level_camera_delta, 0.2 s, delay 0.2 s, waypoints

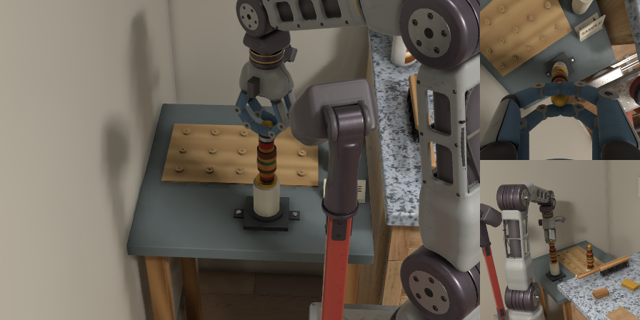R 29 904 1179, 0 100 0, 83 0 -55, 0, tips 18 -5 129, 18 5 129, -18 5 129, -18 -5 130. Camera 1118, -1 64 77, 100 2 0

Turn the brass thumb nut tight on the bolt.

R500500500500500500505t501494501i500506501m500506501r500494501
